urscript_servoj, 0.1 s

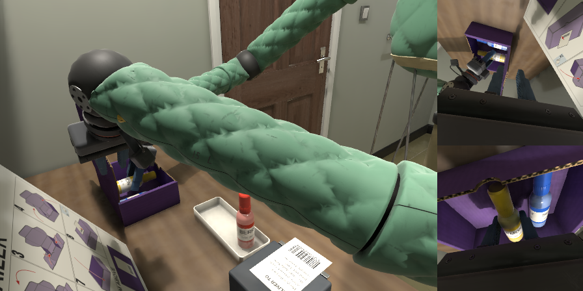R joints 30 46 -46 95 44 -65 23, 813 -338 45, 39 10 -91, -24 97 1, 36. L joints 48 15 -52 87 61 -75 -24, 839 -134 211, 12 -56 -82, 97 25 -2, 26. Torso joints 880. Base. Camera 804 374 451, -31 -85 -42, -93 36 -6
servoj([0.5316, 0.8013, -0.7979, 1.6636, 0.7613, -1.1384, 0.3953]) # right
rq_move(172) # right
servoj([0.8373, 0.2533, -0.9132, 1.5179, 1.0634, -1.3031, -0.4119]) # left
rq_move(196) # left
set_torso([0.880])
set_base([0.000, 0.000, 0.0000])

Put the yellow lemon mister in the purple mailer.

servoj([0.5176, 0.7880, -0.8033, 1.6354, 0.7442, -1.1081, 0.3891]) # right
rq_move(255) # right
servoj([0.8369, 0.2540, -0.9133, 1.5203, 1.0628, -1.3034, -0.4106]) # left
set_base([0.000, 0.000, 0.0002])
